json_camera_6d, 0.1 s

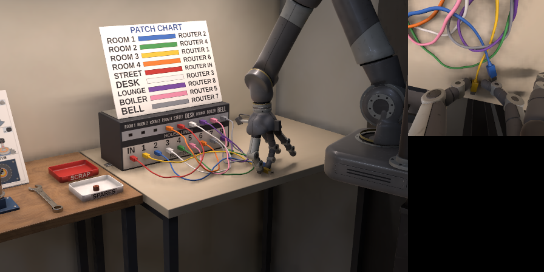R 193 92 1672, 6 97 24, 66 -22 71, 21, tips 0 -23 176, 30 125 157, 0 21 178, -30 124 157. Base. Camera 604, 0 -96 -29
{"arm": {"position": [0.193, 0.092, 1.672], "rotation": [-0.745, -0.121, 0.656, 0.664, -0.220, 0.714], "gripper": 0.021, "thumb": [0.000, -0.023, 0.176], "index": [0.030, 0.125, 0.157], "middle": [0.000, 0.021, 0.178], "ring": [-0.030, 0.124, 0.157]}, "base": [0.000, 0.000, 0.000]}

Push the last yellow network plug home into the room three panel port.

{"arm": {"position": [0.194, 0.094, 1.673], "rotation": [-0.745, -0.123, 0.656, 0.665, -0.222, 0.713], "gripper": 0.017, "thumb": [0.000, -0.020, 0.176], "index": [0.030, 0.125, 0.157], "middle": [0.000, 0.017, 0.178], "ring": [-0.030, 0.125, 0.157]}, "base": [0.000, 0.000, 0.000]}
